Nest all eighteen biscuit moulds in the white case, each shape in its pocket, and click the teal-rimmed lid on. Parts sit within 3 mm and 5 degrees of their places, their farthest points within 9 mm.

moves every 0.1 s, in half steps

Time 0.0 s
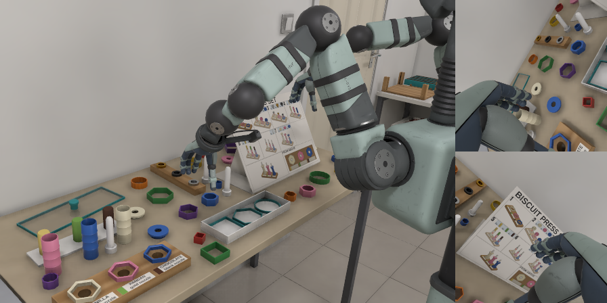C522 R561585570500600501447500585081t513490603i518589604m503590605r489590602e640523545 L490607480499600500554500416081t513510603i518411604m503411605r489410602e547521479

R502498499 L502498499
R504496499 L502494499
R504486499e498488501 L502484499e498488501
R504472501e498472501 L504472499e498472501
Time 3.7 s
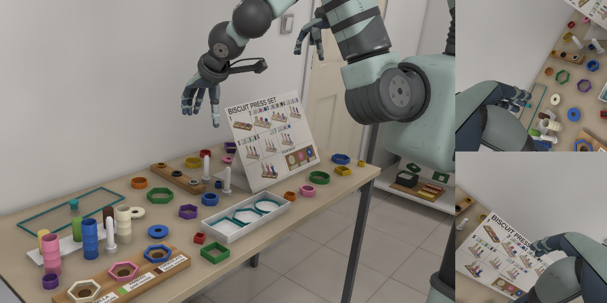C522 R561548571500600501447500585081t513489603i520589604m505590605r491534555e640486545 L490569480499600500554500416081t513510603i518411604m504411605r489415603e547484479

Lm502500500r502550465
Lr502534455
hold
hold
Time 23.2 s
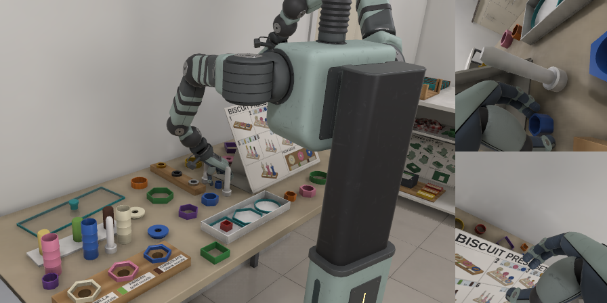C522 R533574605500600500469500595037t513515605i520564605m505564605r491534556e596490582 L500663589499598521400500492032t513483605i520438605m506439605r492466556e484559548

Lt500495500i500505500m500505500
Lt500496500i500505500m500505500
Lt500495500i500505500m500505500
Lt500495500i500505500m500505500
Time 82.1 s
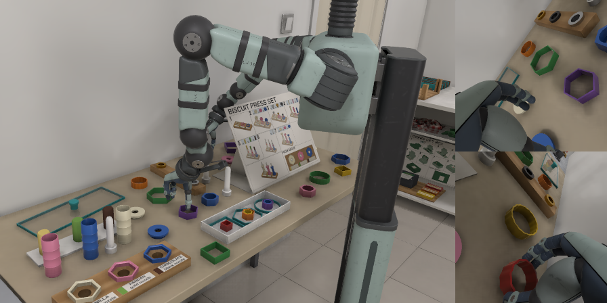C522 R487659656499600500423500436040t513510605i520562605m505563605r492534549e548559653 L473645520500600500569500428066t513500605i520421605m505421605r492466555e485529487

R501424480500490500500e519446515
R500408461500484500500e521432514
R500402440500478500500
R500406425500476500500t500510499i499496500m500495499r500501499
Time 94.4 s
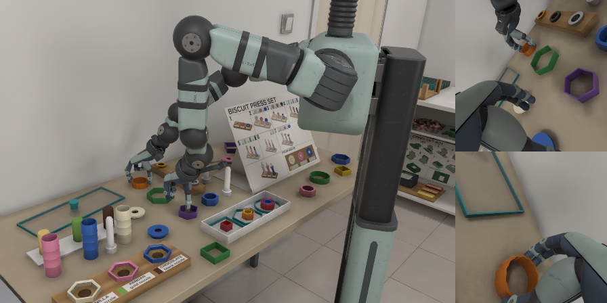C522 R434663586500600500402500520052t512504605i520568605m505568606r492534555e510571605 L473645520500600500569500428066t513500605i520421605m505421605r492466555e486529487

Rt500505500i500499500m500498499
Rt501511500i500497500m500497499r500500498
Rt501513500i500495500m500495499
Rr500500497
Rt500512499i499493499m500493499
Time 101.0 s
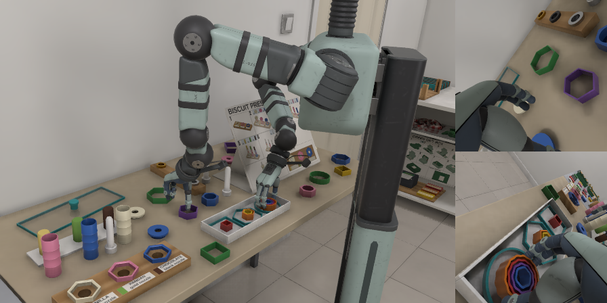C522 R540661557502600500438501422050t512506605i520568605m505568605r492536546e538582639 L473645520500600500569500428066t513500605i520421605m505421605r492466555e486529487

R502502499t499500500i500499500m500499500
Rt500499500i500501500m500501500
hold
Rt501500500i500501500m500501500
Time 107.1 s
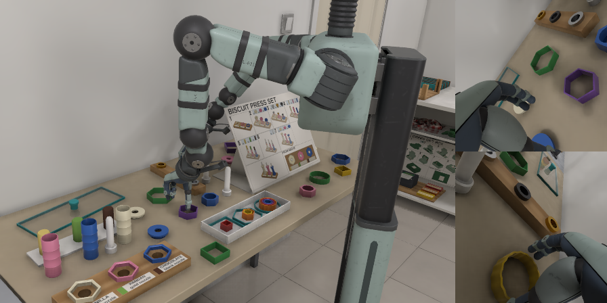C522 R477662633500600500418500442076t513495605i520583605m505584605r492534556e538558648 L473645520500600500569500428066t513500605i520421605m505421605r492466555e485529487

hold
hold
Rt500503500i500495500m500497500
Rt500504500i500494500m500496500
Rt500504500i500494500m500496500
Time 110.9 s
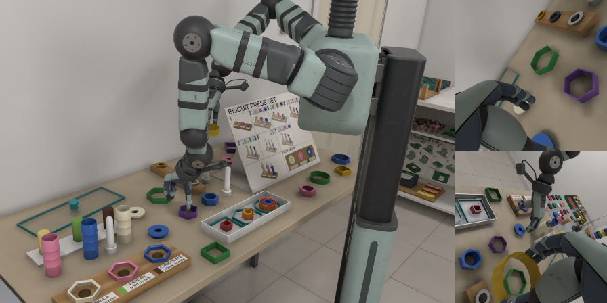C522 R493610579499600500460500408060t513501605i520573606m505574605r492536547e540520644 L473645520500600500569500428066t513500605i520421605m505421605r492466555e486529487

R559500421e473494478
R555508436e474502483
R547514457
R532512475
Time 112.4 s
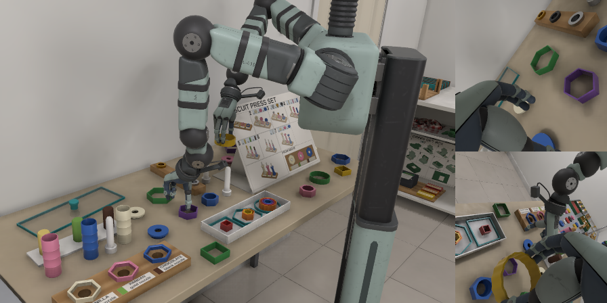C522 R504613567500600499460499408060t513501605i520573606m505574605r492536547e535520640 L473645520500600500569500428066t513500605i520421605m505421605r492466555e485529487

B497498500
B487491500
B473483501
B461475501
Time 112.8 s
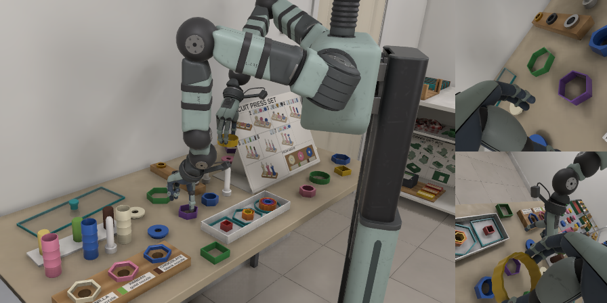C522 R508614568501600500460500408060t512501605i520573606m505574605r492536547e540520642 L477646521501600500569500428066t513500605i520421605m505421605r492466555e491529489

B456472501
B457472500
R498500501 B465478500
B478486500
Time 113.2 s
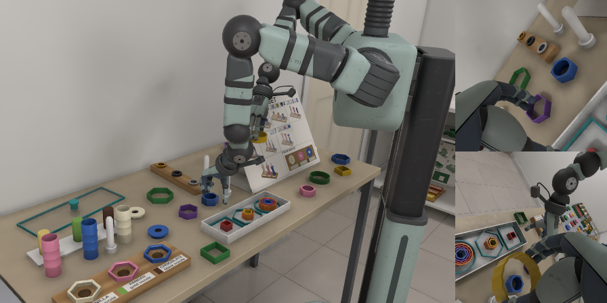C522 R531613577499600499460499408060t512501605i520573606m505574605r492536547e560520649 L499644530499600499569500428066t513500605i520421605m505421605r492466555e511529496

B492495501
hold
Rt501510501m499494500
hold
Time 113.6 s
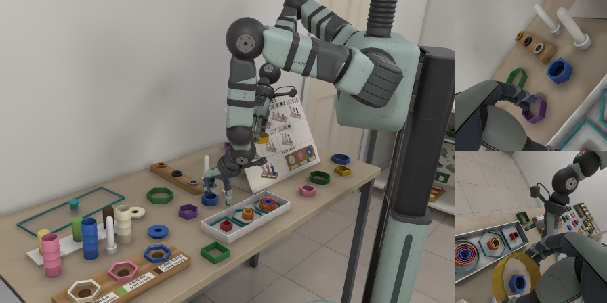C522 R530614577500600500460500408060t512501605i520573606m505574605r492536547e561520650 L499646529500600500570500428066t513500605i520421605m505421605r492466555e513530497

hold
hold
hold
hold
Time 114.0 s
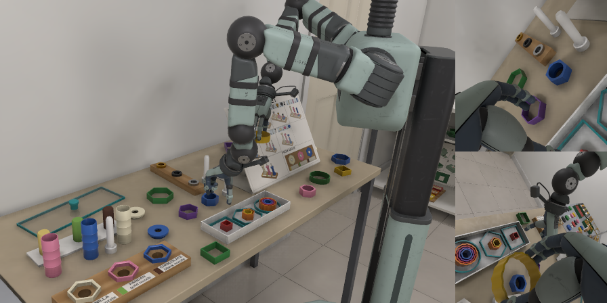C522 R532613577500600499460499408060t513501605i520573606m505573606r492536547e562520650 L500645530500600500569500428066t513500605i520421605m505421605r492466555e513529497

hold
hold
R509520482500498500500
R518542463500496500500
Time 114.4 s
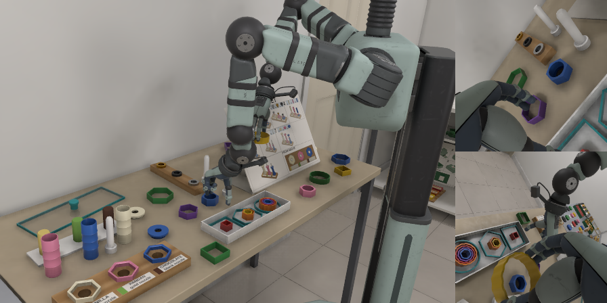C522 R532615576500600500461500408060t513501605i520573606m505573606r492536547e560521649 L500645530500600500569500428066t513500605i520421605m505421605r492466555e513529497

R523564446500492500500
R523580438500490500500
R524590436500488500500
R523592440500488500500
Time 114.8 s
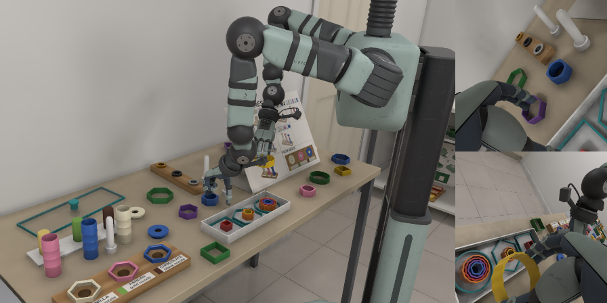C522 R536631564500600500467500406060t513501605i520573606m505573606r492536547e546534639 L500645530500600500569500428066t513500605i520421605m505421605r492466555e513529497

R521592452500488500500
R518586463500490500500e473586464 Le500504500
R512570478500494500500
R505550489499496502500
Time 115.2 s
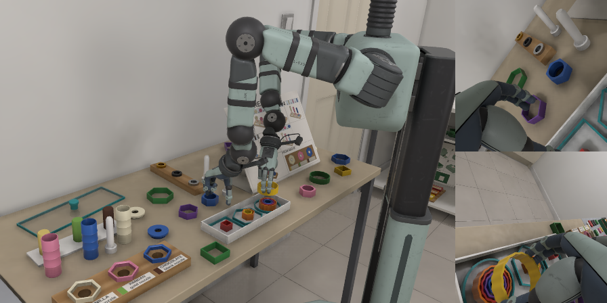C522 R539649556501600500474501403060t513501605i520573606m505573606r492536547e539551630 L500645530500600500569500428066t513500605i520421605m505421605r492466555e513529497

R502526499t499510500m500495499
hold
hold
hold
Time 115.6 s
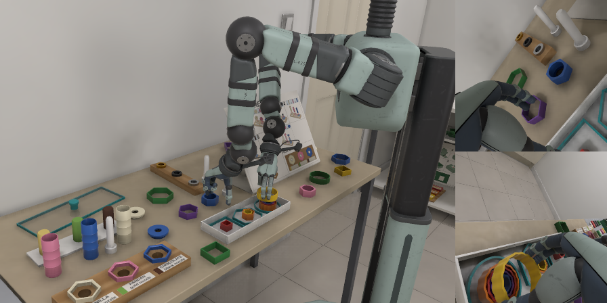C522 R539652556500600500475500403060t512501605i520573606m505573605r492536547e539554630 L500645530500600500569500428066t513500605i520421605m505421605r492466555e513529497

hold
hold
R506506502498500499500
R509512505
R509518505498502499500
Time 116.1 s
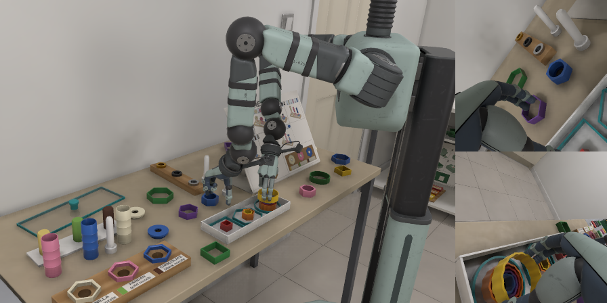C522 R540654556501600499475500403060t512501605i520573606m505573605r492536547e539555630 L500645530500600500569500428066t513500605i520421605m505421605r492466555e513529497

R503518503
R502522501
R502522499
R502522499
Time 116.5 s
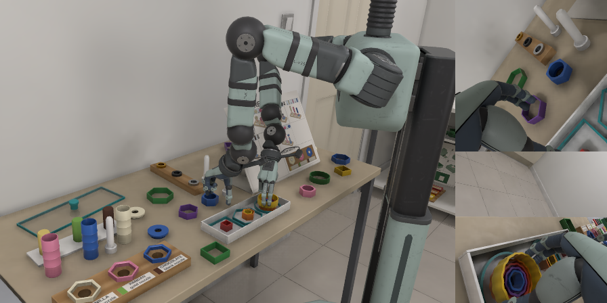C522 R541659557501600499474499403060t512501605i520573606m505573605r492536547e539559630 L500645530500600500569500428066t513500605i520421605m505421605r492466555e513529497

R502518501
R500512500
R502508501
hold
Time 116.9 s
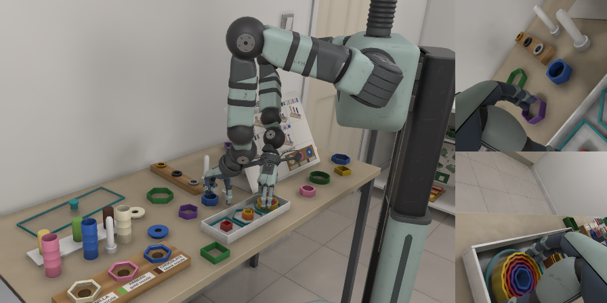C522 R541661557501600499474499403060t512501605i520573606m505573605r492536547e540561629 L500645530500600500569500428066t513500605i520421605m505421605r492466555e513529497

hold
R500498500500500500500
hold
Rt500507501i500497500m500496500
R502500499500498500500t500502500i500499500m500499500
Rt500499500i500501500m500501500
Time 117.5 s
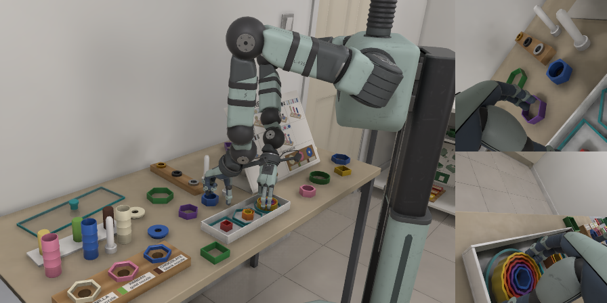C522 R540661557501600499475499403061t512500605i520573606m505574605r492536547e539561629 L500645530500600500569500428066t513500605i520421605m505421605r492466555e513529497

R502500501500498500500
Ri500501500m500501500
R502500501t500499500i500501500m500501500
Rt500497500i500503500m500503500
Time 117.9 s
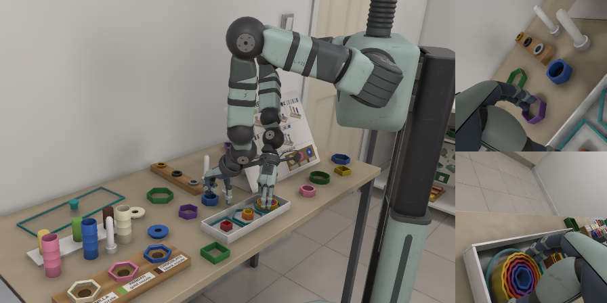C522 R540661557501600499476499403063t512499605i520574606m505575605r492536547e539561629 L500645530500600500569500428066t513500605i520421605m505421605r492466555e513529497

Rt500495500i500507500m500507500r500499502
R502498499t500497500i500507500r500498505
R502490499500502500500r500498505
R502478501t501502500r500499505
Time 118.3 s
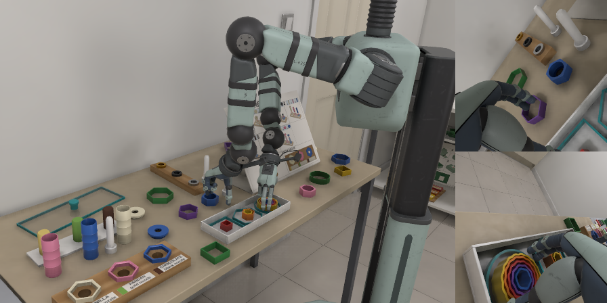C522 R541661556501600499475499403074t512495605i520581606m505582605r492534551e539561629 L500645530500600500569500428066t513500605i520421605m505421605r492466555e513529497

R502466501m501501500r500500504
R505458503r500500503
R517456523r500500502e513466530
R531458546e529468555
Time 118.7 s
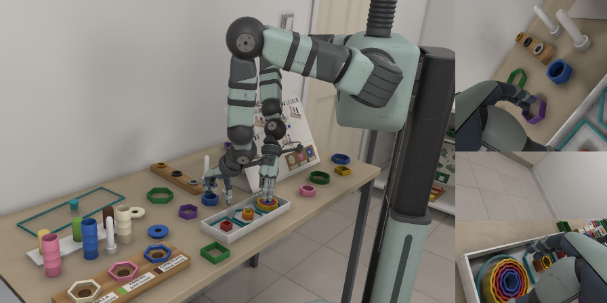C522 R542653558501600499475499403073t513497605i520582606m506582605r492534555e540554632 L500645530500600500569500428066t513500605i520421605m505421605r492466555e513529497

R547468573
R558480590
R563490598
R565494598
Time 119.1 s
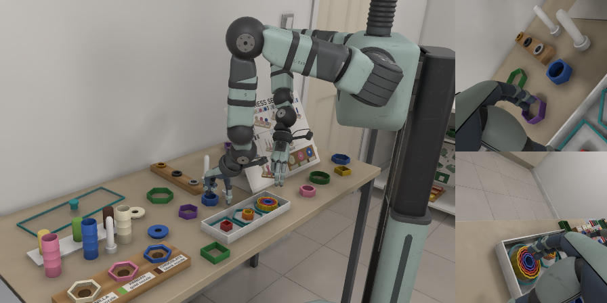C522 R553648576501600499475499403073t513497605i520582606m506582605r492534555e552549649 L500645530500600500569500428066t513500605i520421605m505421605r492466555e513529497

R565498596502500501500
R563500596e605480572
R563500596e619478565
R565500598e621472551
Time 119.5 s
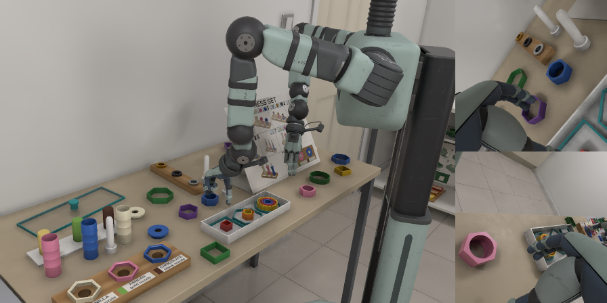C522 R566648596501600499475499403073t513497605i520582606m506582605r492534555e575545665 L500645530500600500569500428066t513500605i520421605m505421605r492466555e513529497

R565500598e613466535
R563500596e590462518
R566500594502502501500e557454505
R565498596502506499500e526452497
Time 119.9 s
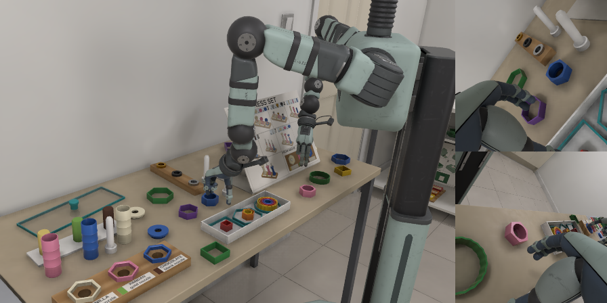C522 R579648616500600498474498403073t513497605i520582606m506582605r492534555e595537670 L500645530500600500569500428066t513500605i520421605m505421605r492466555e513529497

R565498596502516499500
R565500596502526499500
R566500594502534501500
R565498590500536500500
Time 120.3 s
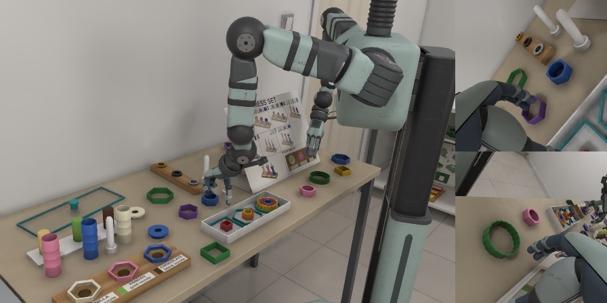C522 R592648636500600499458499409073t513497605i520582606m506582605r492534555e599531669 L500645530500600500569500428066t513500605i520421605m505421605r492466555e513529497

R560498583501538498500
R554500577501540498500
R547500573502540501500
R541498569502540501500
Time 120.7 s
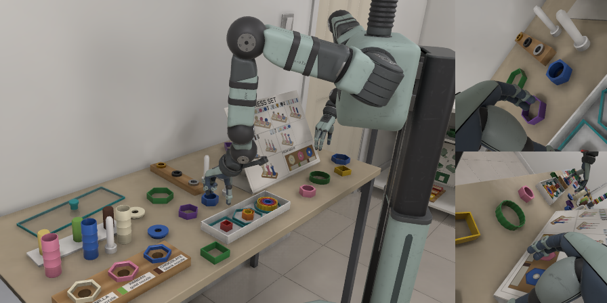C522 R603648653500600498434499425073t513497605i520582606m506582605r492534555e606534670 L500645530500600500569500428066t513500605i520421605m505421605r492466555e513529497

R535498570502540501500
R528498572500540500500
R517498573500540500500
R507498574502540501500
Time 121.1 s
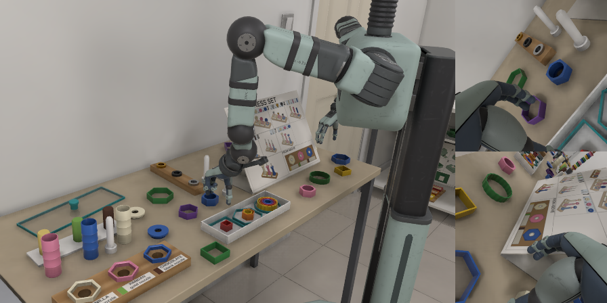C522 R609648669500600498415499447073t513497605i520582606m506582605r492534555e613539671 L500645530500600500569500428066t513500605i520421605m505421605r492466555e513529497

R495498573502540501500
R483498570500538500500
R472498567500540500500
R462498564502540501500
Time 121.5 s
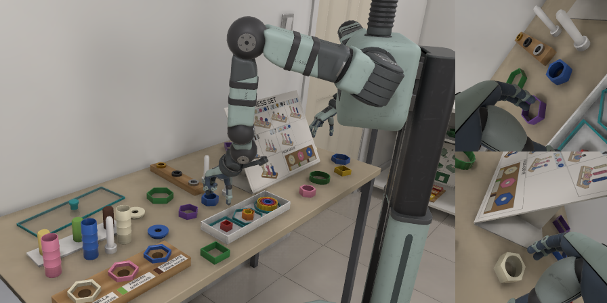C522 R605648684500600499404499473073t513497605i520582606m506582605r492534555e616542671 L500645530500600500569500428066t513500605i520421605m505421605r492466555e513530497

R453498560502540501500e491504502
R444498555500540500500
R436498551500540500500
R430498552502540501500
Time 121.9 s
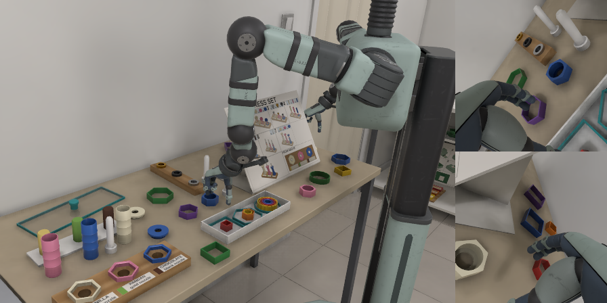C522 R594648697500600499400500502073t513497605i520582606m506582605r492534555e614542671 L500645530500600500569500428066t513500605i520421605m505421605r492466555e513530497

R424500552502540501500
R421502553501538498500
R421508555501534498500
R426516552500530500500
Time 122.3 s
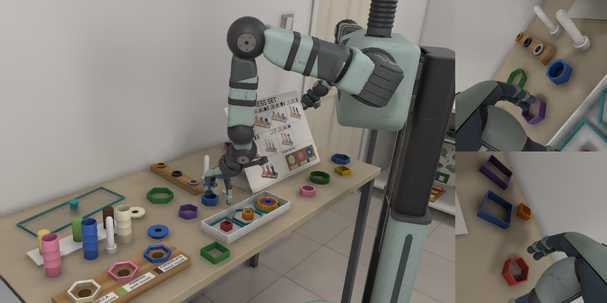C522 R577649708500600499404500529073t513497605i520582606m506582605r492534555e613542671 L500645530500600500569500428066t513500605i520421605m505421605r492466555e513529497

R444524537502524501500e505542503
R467524522502516501500
R489516509
hold
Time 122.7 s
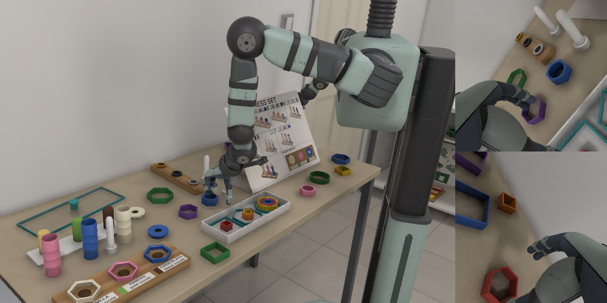C522 R568654714500600500409500541073t513497605i520582606m506582605r492534555e614550671 L500645530500600500569500428066t513500605i520421605m505421605r492466555e513529497

hold
hold
hold
hold
R503496497
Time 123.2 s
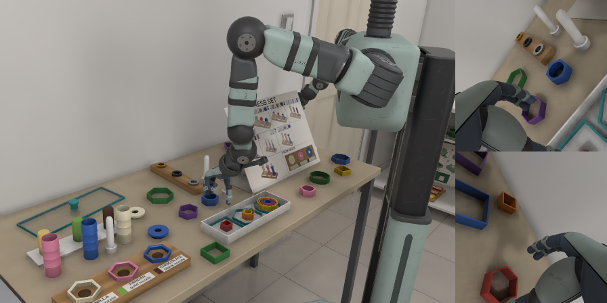C522 R568654715500600500409500540073t513497605i520582606m506582605r492534555e614550671 L500645530500600500569500428066t513500605i520421605m505421605r492466555e513529497

hold
hold
R501496496
hold
hold
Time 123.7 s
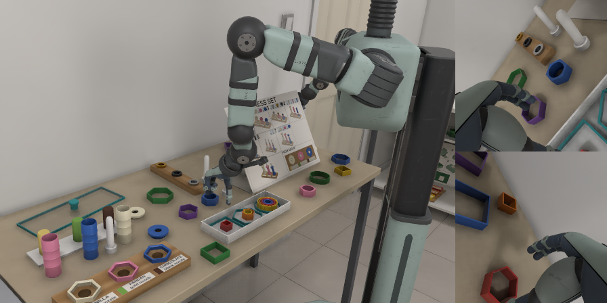C522 R568654714500600500409500541073t513497605i520582606m506582605r492534555e614549671 L500645530500600500569500428066t513500605i520421605m505421605r492466555e513529497

R508514494500502500500t500503500i500497500m500497500
R513532491t500505500i500496500m500496500
R512538493i500496500m500496500
R505532497t500504500i500496500m500495500
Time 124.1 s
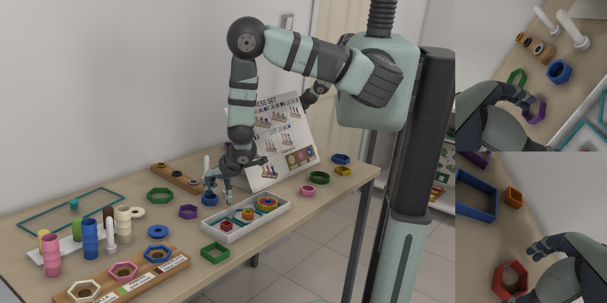C522 R570660713500600500409500541065t513501605i520578606m506579605r492534555e617555670 L500645530500600500569500428066t513500605i520421605m505421605r492466555e513529497

R502522499t500504500i500496500m500495500
R501514496t499500500i500501500m499500500
Rt500505500i500498500m500498500r500500499
Rt500501500i500499500r500500501
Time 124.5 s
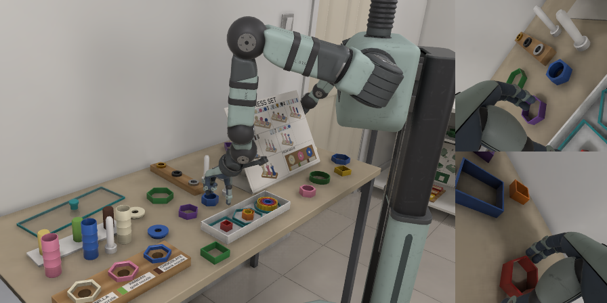C522 R570663713500600500409500541060t512503605i520576606m505576606r492534555e619560669 L500645530500600500569500428066t513500605i520421605m505421605r492466555e513529497

R502498499i499500500m500499500r500500501
Rt500505500i500498500m500496500r500500499
Rt500499500i500501500m500500499r500500499
Rt500504500i500498500m500498500
Rt500501500m500498500r500500501
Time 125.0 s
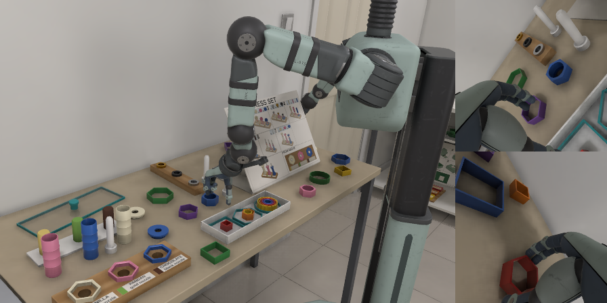C522 R570664713500600500409500541054t513507605i520574606m505573605r492534555e619560669 L500645530500600500569500428066t513500605i520421605m505421605r492466555e513529497

Rt500504500i500496500m500495500
Rt500504500i500496500m500495500
Ri500496500m500495500
Rt500504500i500496500m500495500
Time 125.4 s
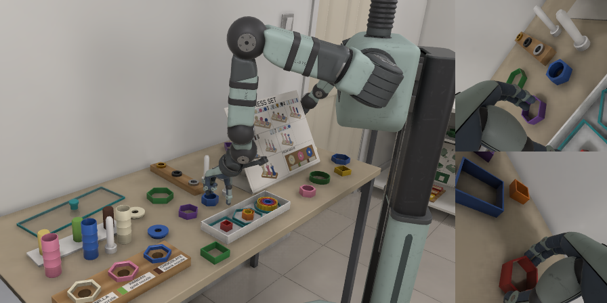C522 R570664713500600500409500541045t513511605i520570606m505567605r492534556e619560669 L500645530500600500569500428066t513500605i520421605m505421605r492466555e513529497

Rt500504500i500496500m500495500
Rt500499500i500495500m500499500
Ri500495500m500501500
Ri500495500
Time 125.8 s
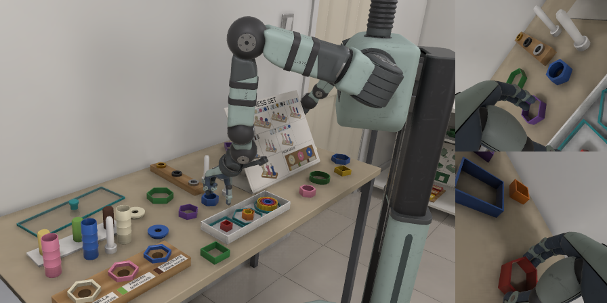C522 R570664713500600500409500541044t513510605i520565606m505566605r492534556e619560669 L500645530500600500569500428066t513500605i520421605m505421605r492466555e513529497

Rt500505499i500499499m500497499
Rt501511499i500499499m500495499r500500498
Rt501514498i500497499m500493499
Ri499495500r500500497
